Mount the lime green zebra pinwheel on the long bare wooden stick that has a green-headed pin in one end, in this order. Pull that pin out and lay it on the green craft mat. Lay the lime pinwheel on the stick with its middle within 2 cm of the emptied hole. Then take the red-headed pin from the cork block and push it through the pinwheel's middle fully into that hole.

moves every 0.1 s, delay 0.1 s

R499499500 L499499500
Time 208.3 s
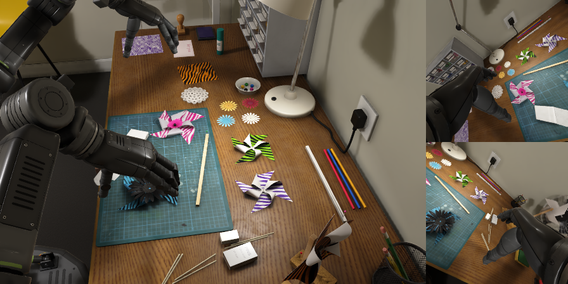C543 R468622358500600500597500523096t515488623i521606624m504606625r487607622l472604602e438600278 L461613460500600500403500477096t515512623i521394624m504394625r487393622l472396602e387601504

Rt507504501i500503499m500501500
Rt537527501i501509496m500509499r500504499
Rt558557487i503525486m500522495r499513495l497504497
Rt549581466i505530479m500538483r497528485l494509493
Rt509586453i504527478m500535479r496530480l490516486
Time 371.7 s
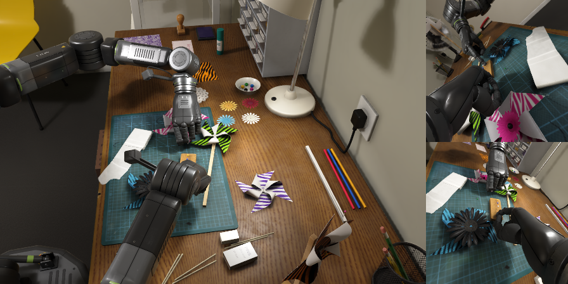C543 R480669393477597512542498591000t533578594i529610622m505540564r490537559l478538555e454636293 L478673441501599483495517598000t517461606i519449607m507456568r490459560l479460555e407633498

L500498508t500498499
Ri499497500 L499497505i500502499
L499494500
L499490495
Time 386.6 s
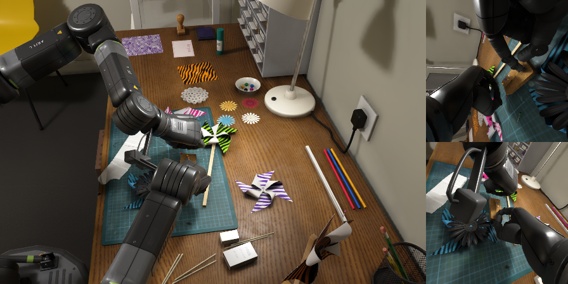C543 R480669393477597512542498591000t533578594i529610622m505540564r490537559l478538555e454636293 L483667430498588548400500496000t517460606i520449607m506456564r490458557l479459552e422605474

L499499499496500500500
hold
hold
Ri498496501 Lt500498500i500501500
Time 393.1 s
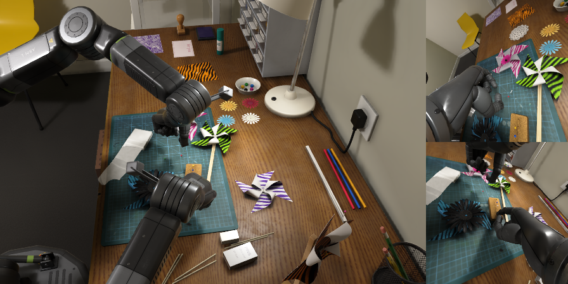C543 R483669384477596513548500588000t533578594i529611621m505540564r490537559l478538555e450640287 L478660429500600500554501416006t518468607i518438608m506456574r490460566l479461560e427596449

Ri499497500 L499506498500481499500e507514493
L499507499500481500500e506516496
L499507499500481500500e504506487
Ri500498501 L499509499500485500500e500499483
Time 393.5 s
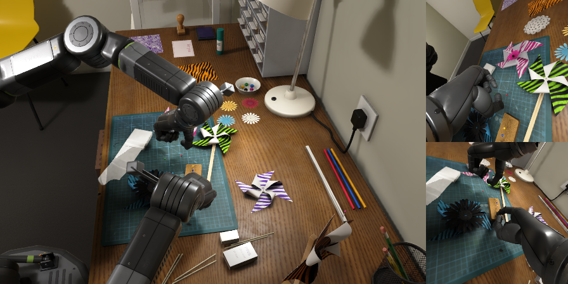C543 R483669384477596513548500588000t533578594i529610620m505540564r490537559l478538555e450639287 L478662428500600500574500433006t518468607i518438608m506456574r490460566l479461560e429600447

L499511499500492500500e501500485
L499513500499497500500e502504492
Ri499498501 L499516500e503508496
L499515500e503508497
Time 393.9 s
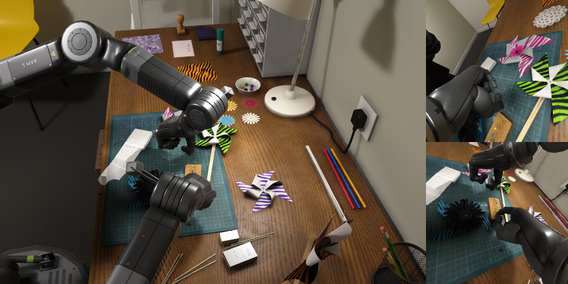C543 R483669384477596513548500588000t533578594i529610621m505540564r490537559l478538555e450639287 L478668428500600500581500442006t518468607i518438608m506456574r490460566l479461560e430600442

Ri499497502 L499515500e502508497
L499509501
hold
hold
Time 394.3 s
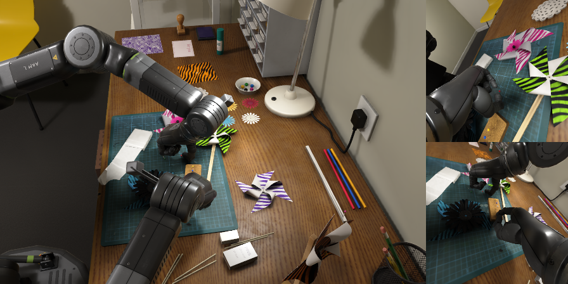C543 R483669384477596513548499588000t533578594i529609622m505540564r490537559l478538555e450639287 L478673427500600500581500442006t518468607i518438608m506456574r490460566l479461560e431602441

L499499501
hold
Ri500498500
hold
Ri500499500
hold
Ri499498501 L498499501500501500500
Ri499498501 L498501501500503500500
Ri499499501 L498503501500504500500e502506503
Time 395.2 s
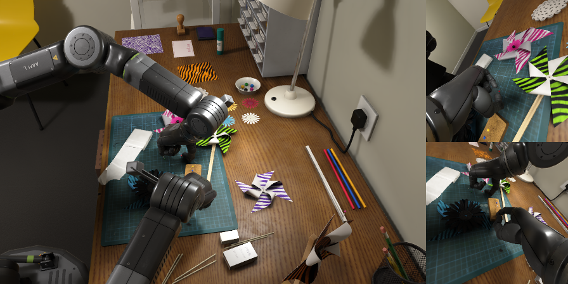C543 R483669384477596513548499588000t533578594i529609621m505540564r490537559l478538555e450639287 L478673427500600500581500441006t518468607i518438608m506456574r490460566l479461560e431602441

L498504501500503500500e502507504
L498504501e502507503
L499502501e501505501
hold
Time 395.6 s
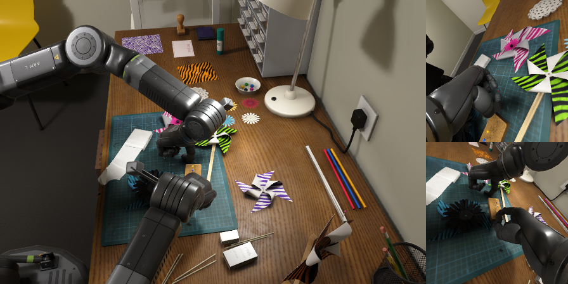C543 R483669384477596513548499588000t533578594i529610621m505540564r490537559l478538555e450639287 L478674428500600500579500438006t518468607i518438608m506456574r490460566l479461560e431603443

hold
hold
Lt500495500i501505500
hold
Li500505500
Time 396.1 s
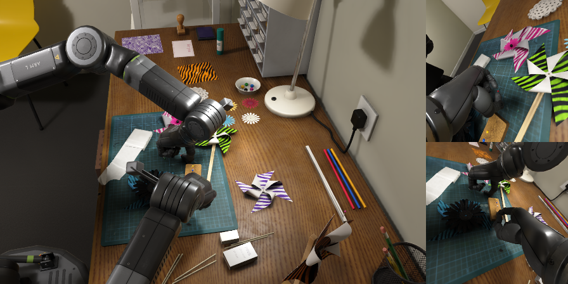C543 R483669384477596513548499588000t533578594i529610621m505540564r490537559l478538555e450639287 L478674428500600500579500438002t517465607i518440608m506456574r490460566l479461560e431603443

Li500505500
Ri500498500
Lt500499500i501505500
Lt500498500
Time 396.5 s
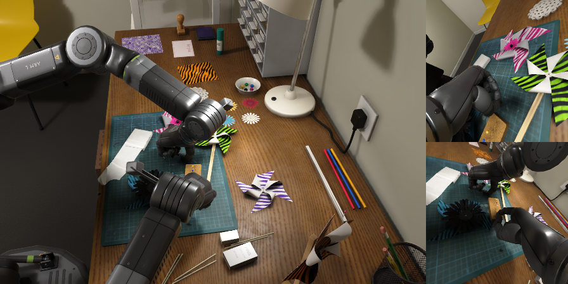C543 R483669384477596513548499588000t533578594i529610621m505540564r490537559l478538555e450639287 L478674428500600500579500438000t517463607i519445608m506456574r490460566l479461560e431603443

Lt500497500i500503500
Ri499497501 Lt500496500
Lt500499499i500502499
Lt501497498i501504498m500500497r500500497l500500498
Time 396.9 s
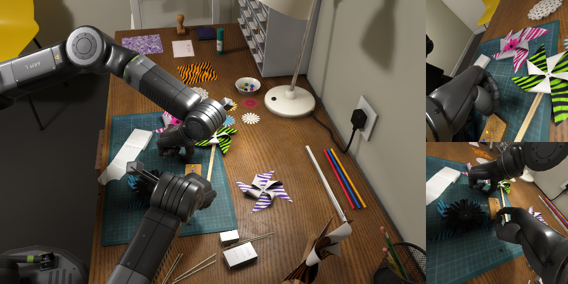C543 R483669384477596513548500588000t533578594i529610621m505540564r490537559l478538555e450639287 L478674428500600500579500438000t517461607i519447608m506456574r490460566l479461560e431603443

Ri499496502 Lt501497497
Lm500500497r500500497l501500497
Lm500500497r500500497
Lm500500497r500500497l501499497
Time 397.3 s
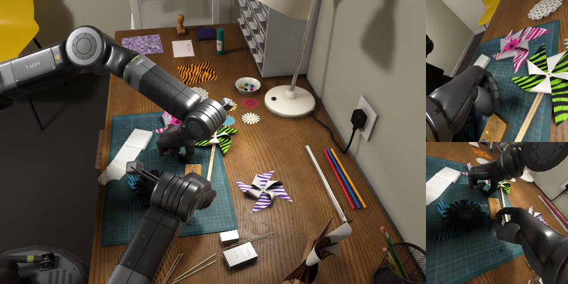C543 R483669384477596513548500588000t533578594i529610621m505540564r490537559l478538555e450639287 L478674428500600500579500438000t518461606i519448608m506456571r490460563l479461557e431603443

hold
Lm500500497r500499497l500500498
Ri500497501 Lt500497499m500500497l500499498
hold
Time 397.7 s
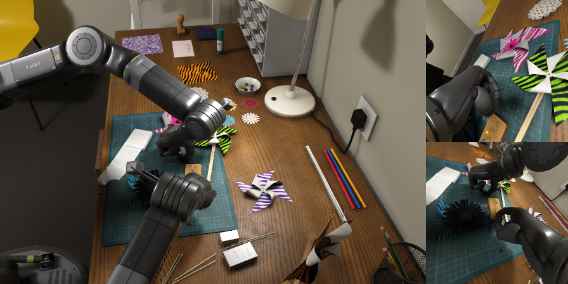C543 R483669384477596513548499588000t533578594i529610621m505540564r490537559l478538555e450639287 L478674428500600500579500438000t518461606i519448608m507456567r490460559l479460554e431603443

hold
L499498500m500499499r500499499l500499499
L499496500
L499493500
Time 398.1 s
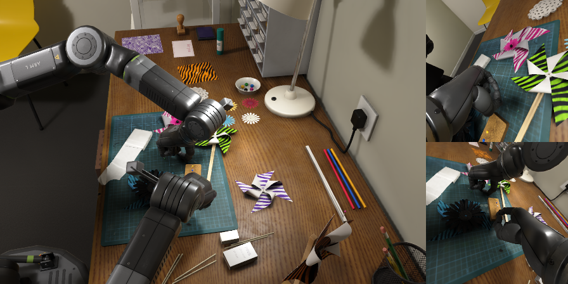C543 R483669384477596513548499588000t533578594i529610621m505540564r490537559l478538555e450639287 L478674428500600500579501438000t518461606i519448608m507456565r490459558l479459552e431603443

Ri499497501 L499490501
L499489501
L499490501
L499491501
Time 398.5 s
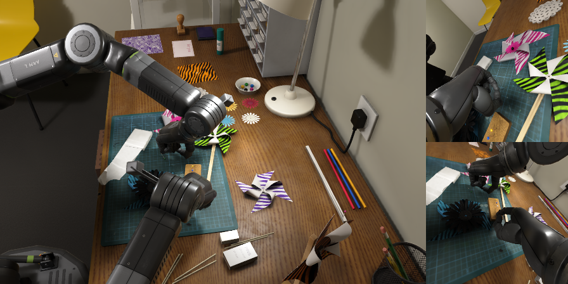C543 R483669384477596513548499588000t533578594i529609621m505540564r490537559l478538555e450639287 L478671428500600500579500438000t518461606i519448608m507455565r490459558l478459552e431602443

L499491501e499501502
L498493501e501502501
Ri499498501 Li500504497r499499499e501503501
hold
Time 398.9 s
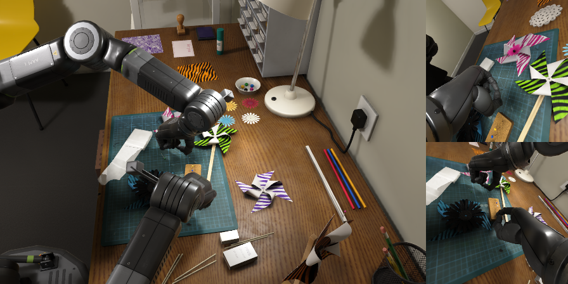C543 R483669384477596513548500588000t533578594i529609622m505540564r490537559l478538555e450639287 L478668428500600500579500438000t518461606i519448608m507455565r490459558l478459552e430601444

L499500500
hold
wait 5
Ri498498500 L499499502
hold
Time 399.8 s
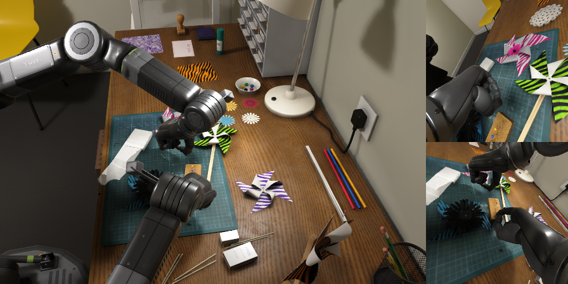C543 R483669384477596513548499588000t533578594i529609622m505540564r490537559l478538555e450639287 L478668428500600500579500438000t517461606i519448608m507455565r490458557l478458552e430601444

Ri498499500
Ri499498501
hold
L498498500
L498492500
L499485501
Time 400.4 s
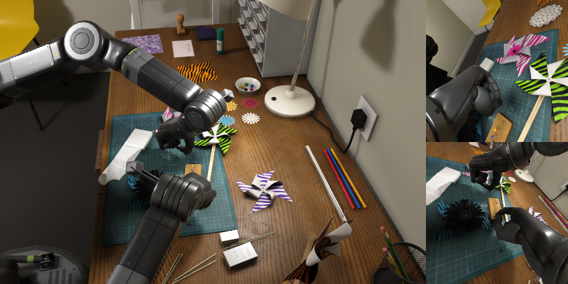C543 R483669384477596513548499588000t533578594i529610621m505540564r490537559l478538555e450639287 L478668428500600500579500438000t517461606i519448608m507455565r490458557l478458552e430601444

Ri499499501 L499479501e499498501
L499477501500501499500e498496502
L499479501500503499500e497493500
Ri499499500 L499483502500507500500e497492497
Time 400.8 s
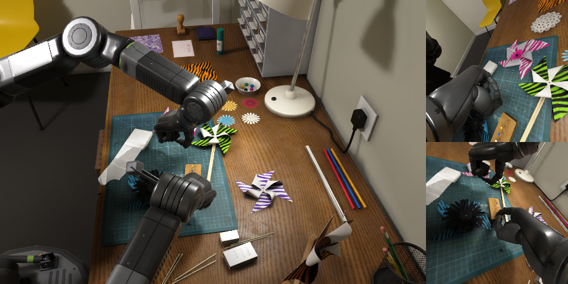C543 R483669384477596513548500588000t533578594i529610622m505540564r490537559l478538555e450639287 L478661428500600500578500438000t517461606i519448608m507455565r490458557l478458552e429599445

L499489502500512501500e498495500
L500491502500517500500e498496505
L499495502500519500500t500497499i501505497
L500497502500520500500
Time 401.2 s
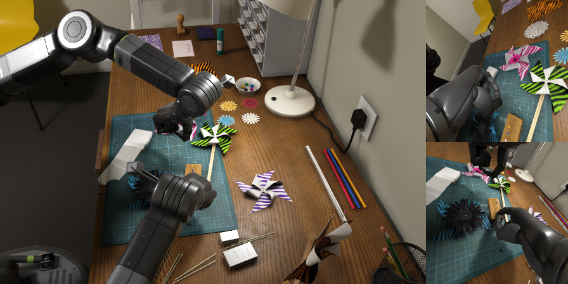C543 R483669384477596513548499588000t533578594i529610621m505540564r490537559l478538555e450639287 L478656428500600500568500427000t517461606i519448608m507455565r490458557l478458552e428596445

L500496502500520500500
L500496502500519500500
Ri500498501 L499496503500519500500
R499500501 L500496502500520500500
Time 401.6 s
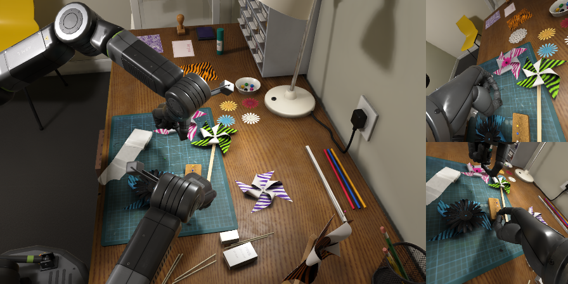C543 R483669384477596513548499588000t533578594i528610621m505540564r490537559l478538555e450639287 L478655429500600500546500411000t517461606i519448608m507455565r490458557l478458552e426593448

L500496502500520500500
L500496502500520499500e493490507
L499497503500519500500
L500496503500519500500
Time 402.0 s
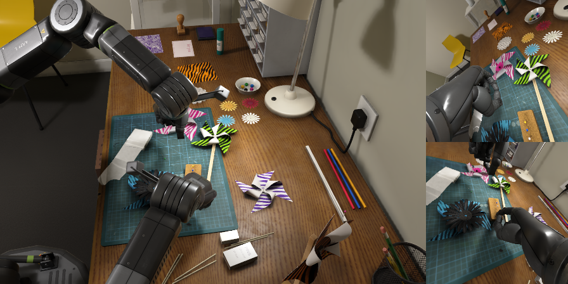C543 R483669384477596513548499588000t533578594i529610621m505540564r490537559l478538555e450639287 L478654429500600500521500402000t517461606i519448608m507455565r490458557l478458552e423589451

R498500501499500500500 L500496503499519500500
L500496502500520500500
L500496502500520500500
L500497501500520500500
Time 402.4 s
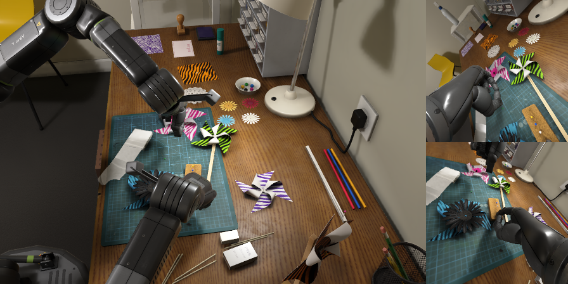C543 R483669384478597513548499588000t533578594i529610621m505540564r490537559l478538555e450639287 L479653430500600500494500400000t517461606i519448608m507455565r490458557l478458552e420586456

L501498501501519501500e494496509
L502500501503519502500
R499500500 L502501500505518504500
L503501499506518505500
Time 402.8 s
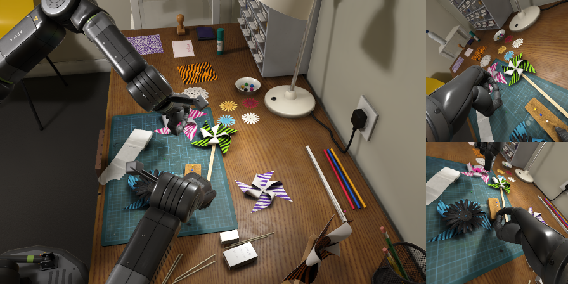C543 R483669384478597513548499588000t533578594i529610621m505540564r490537559l478538555e450640287 L479652431499600502468502405000t517461606i519448608m507455565r490458557l478458552e418584460

Ri499497500 L503501498506518505500
L503502498506518505500e504506501
L503503498506518504500e505509504
Ri499496501 L503503498507518504500
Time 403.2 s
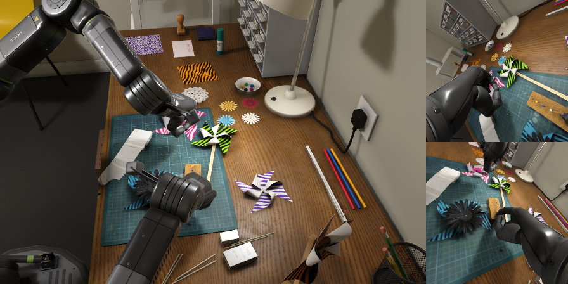C543 R483669384477597513548499588000t533578594i529610621m505540564r490537559l478538555e450639287 L481653430493599512445506417000t517461606i519448608m507455565r490458557l478458552e418585460

L503502498507517505500
L503502498507517505500
R499501500 L503503498506518505500
Ri499496502 L503503498506518505500
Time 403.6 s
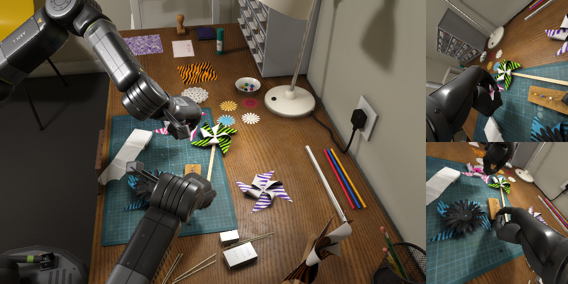C543 R483669384477597513548499588000t533578594i529609621m505540564r490537559l478538555e450639287 L482655430490597523426508433000t517461606i519448608m507455565r490458557l478458552e419587460

L503503498506518505500e503508505
Ri498496502 L503503498507518504500e505513508
Ri498497502 L503503498506518504500
L503503498506518505500
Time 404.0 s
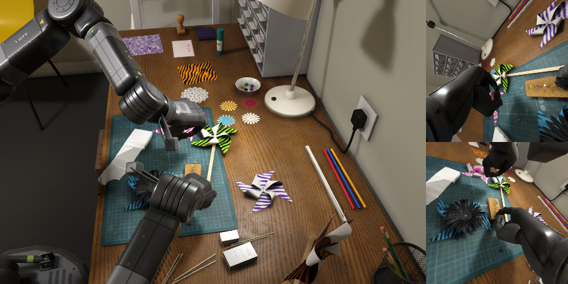C543 R483669384478597514548499588000t533578594i529609621m505540564r490537559l478538555e450640287 L484656429490594534411508454000t517461606i519448608m507455565r490458557l478458552e420589462

Ri498498501 L502502498507518505500
L501503498507517505500
L501503499506517505500
L501504498506516504500e500500500
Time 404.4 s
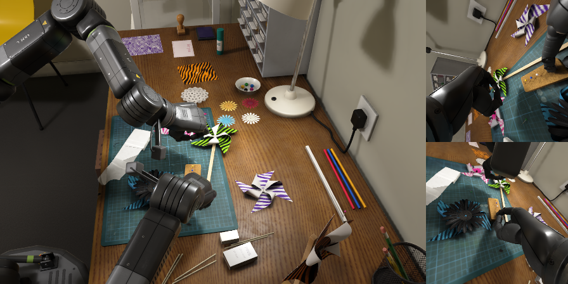C543 R483669384478597514548499588000t533578594i529609622m505540564r490537559l478538555e450640287 L485657428494589544403504478000t517461606i519448608m507455565r490458557l478458552e420591464

R498501501i498498501 L501508497507512503500
Ri498499501 L501511495509506501500
L501515494510502501500e513513484
L500516494510500501500e514517485
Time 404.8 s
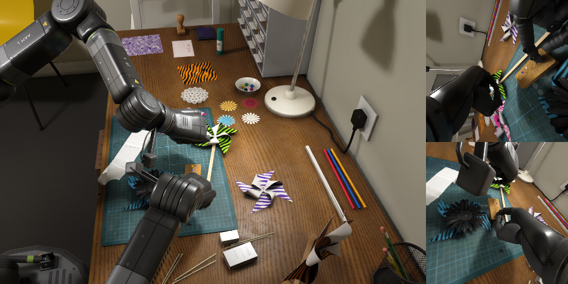C543 R483669384478597514548499588000t533578594i528610622m505540564r490537559l478538555e450640287 L486660427497584554400500494000t517461606i519448608m507455565r490458557l478458552e421591462

L499514495506500500500e512517489
L499511497503500500500
Ri499498500 L499508499
L499506500
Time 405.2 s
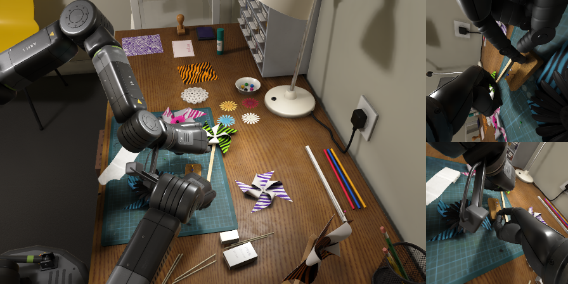C543 R483669384478596514548499588000t533578594i528611622m505540564r490537559l478538555e450640287 L487666426497579561400500495000t517461606i519448608m507455565r490458557l478458552e425596458

hold
L499501500
Ri500497501
hold
hold
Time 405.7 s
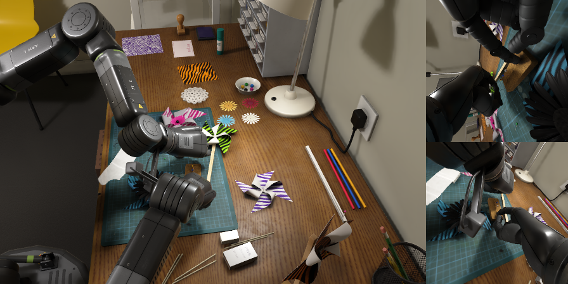C543 R483669384478597514548499588000t533578594i529611621m505540564r490537559l478538555e450640287 L487668425496579562400500495000t517461606i519448608m507455565r490458557l478458552e426598457

L499499499
Ri499496502 L499498498
L499498497
L499498498
L499498498
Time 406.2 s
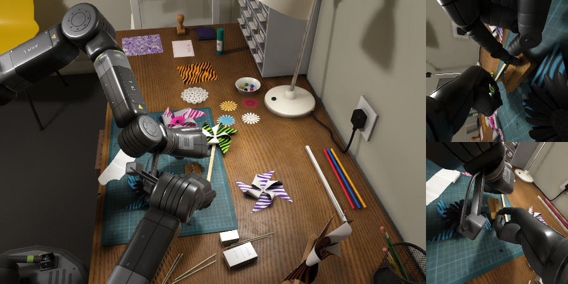C543 R483669384478597514548499588000t533578594i529611621m505540564r490537559l478538555e450640287 L487668424496579562400500495000t517461606i519448608m507455565r490458557l478458552e426598457

Ri499496501 L499497498
L499497497
Ri499496501 L499497498
L499497498
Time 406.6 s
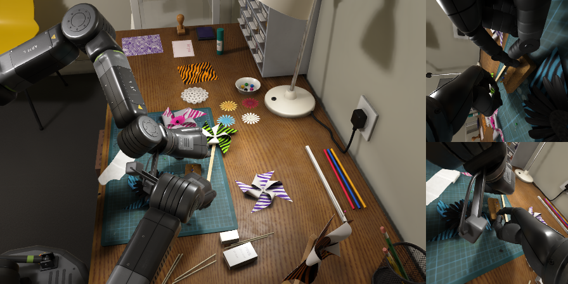C543 R483669384478597514548499588000t533578594i529610621m505540564r490537559l478538555e450640287 L487667423496579562400500495000t517461606i519448608m507455565r490458557l478458552e426597456

L499497498
Ri499495502
hold
hold
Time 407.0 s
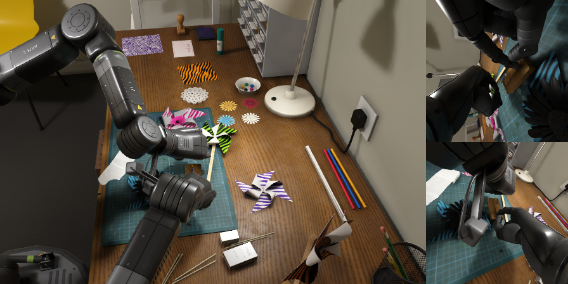C543 R483669384478597514548499588000t533578594i529610621m505540564r490537559l478538555e450640287 L487667422496579562400500495000t517461607i519448608m507455565r490458557l478458552e426597455

hold
hold
L499496504
Ri499495502 L499493507
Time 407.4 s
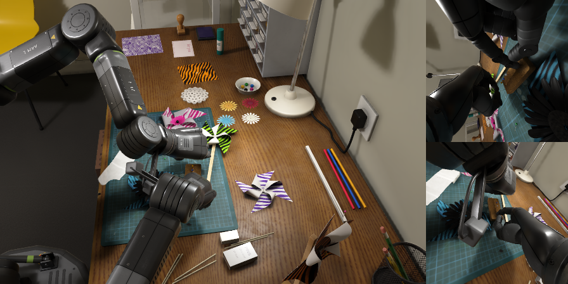C543 R483669384478597514548499588000t533578594i529610621m505540564r490537559l478538555e450640287 L487667422496579562400500495000t517461607i519448608m507455565r490458557l478458552e426597455

L500490509501502499500
L501489509501505499500
L503486511503510499500
L505484513504515500500
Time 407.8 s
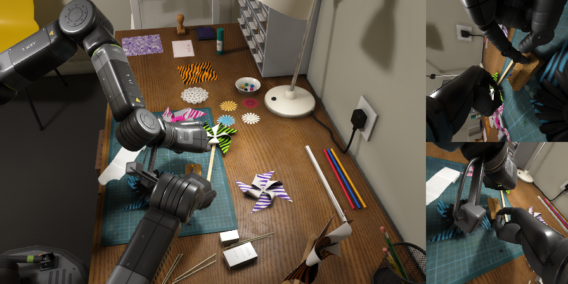C543 R483669384478597514548499588000t533578594i529610621m505540564r490537559l478538555e450640287 L487663426500578563400501499000t517461607i519448608m507455565r490458557l478458552e425596458

Ri499494502 L506482514506518499500e487489520
L506482514506519499500e486489520
L506486514506518498500
L507490514506517497500
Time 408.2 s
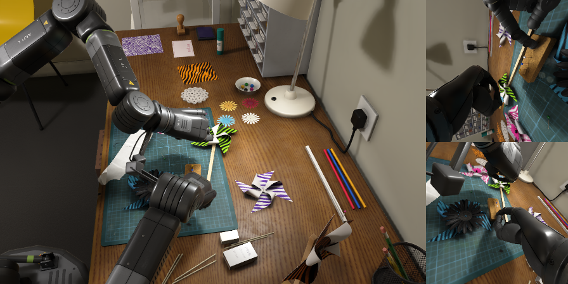C543 R483669384478597514548499588000t533578594i529609622m505540564r490537559l478538555e450640287 L490656431516573567403500523000t517461607i519448608m507455565r490458557l478458552e420591466

L509495515506517496500
L510497514507517494500
L510499515507518493500
Ri499496501 L509500515507518493500e489506522
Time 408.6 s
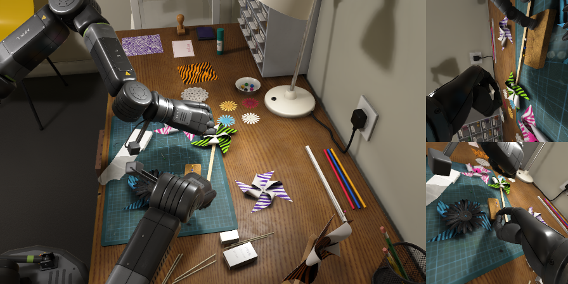C543 R483669384478597514548499588000t533578594i529609622m505540564r490537559l478538555e450640287 L495654436536565567411503545000t517461607i519448608m507455565r490458557l478458552e415591474

L509499515507517494500e488505522
L509499515507517494500
L509500514507517494500e490517525
L507503513507516494500e490524528
